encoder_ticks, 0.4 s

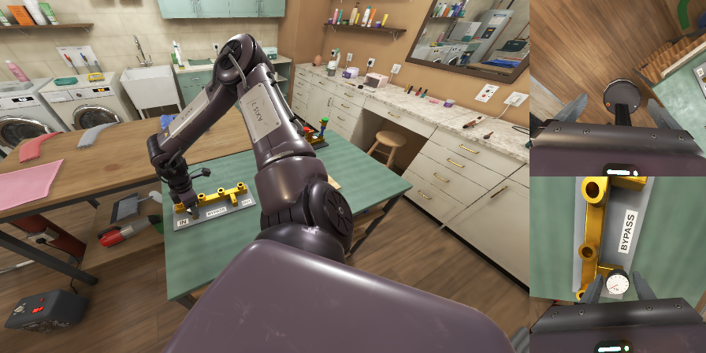R joints -49 134 18 102 -46 19 78, 470 -362 65, 0 0 -100, -85 52 0, 54. L joints 145 20 -123 97 -75 49 158, 470 100 334, 0 0 -100, 0 -100 0, 110. Torso joints 739. Base. Head -70 44. Camera 84 -79 614, 24 -68 -69, -94 -34 0
1491,3578,2257,3208,1522,2270,2931,54,3694,2271,648,3147,1198,2603,3849,110,739,0,0,2048,1247,2544

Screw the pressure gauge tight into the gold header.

1500,3597,2232,3212,1549,2276,2405,54,3694,2271,648,3147,1198,2602,3850,110,739,0,0,2048,1248,2544
